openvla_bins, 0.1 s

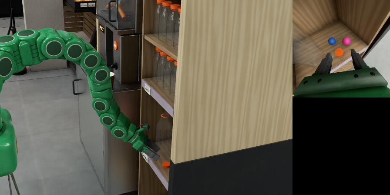R 48 264 1759, 77 59 23, -5 42 -90, 60. Camera 1052, 3 -91 -42

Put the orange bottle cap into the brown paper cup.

132 133 132 128 128 128 163
